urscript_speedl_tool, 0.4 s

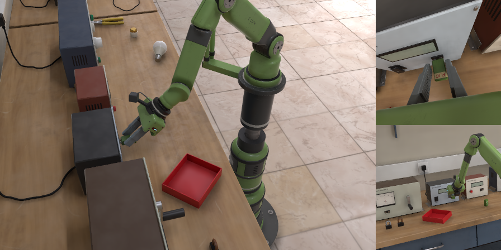R -183 802 804, -71 68 -19, -26 0 97, 31. Camera 1712, 1 68 74, 100 -1 0

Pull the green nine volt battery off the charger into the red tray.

speedl(in_tool([0.000, 0.000, 0.000, 0.00, 0.00, 0.00]), a=5)
rq_move(254)
